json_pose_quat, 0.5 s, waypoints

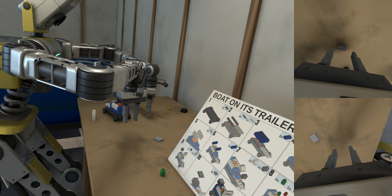R 413 -149 103, 0 0 -100, -91 -41 0, 37. L 548 123 57, 0 0 -100, -14 -99 0, 54. Base. Camera 301 -930 419, 21 94 -27, 98 -19 9
{"right": {"position": [0.413, -0.149, 0.103], "rotation": [0.001, -0.838, 0.545, -0.002], "gripper": 0.037}, "left": {"position": [0.548, 0.123, 0.057], "rotation": [0.001, 0.998, -0.068, 0.000], "gripper": 0.054}, "base": [0.000, 0.000, 0.000]}

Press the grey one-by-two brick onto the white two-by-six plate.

{"left": {"position": [0.549, 0.125, 0.022], "rotation": [0.001, 0.998, -0.063, 0.000]}}
